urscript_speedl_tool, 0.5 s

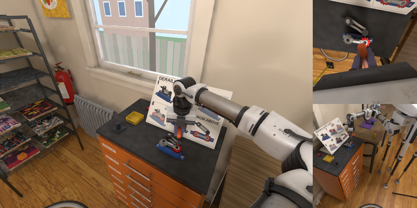R 98 449 456, 0 100 1, 99 1 -17, 15. Base. Head -8 33. Camera 594, 0 55 84, 100 0 0

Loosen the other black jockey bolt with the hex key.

speedl(in_tool([-0.003, -0.004, 0.000, -0.01, 0.00, -2.17]), a=5)
rq_move(255)
set_base([0.000, 0.000, 0.000])
set_head([0.00, 0.00])
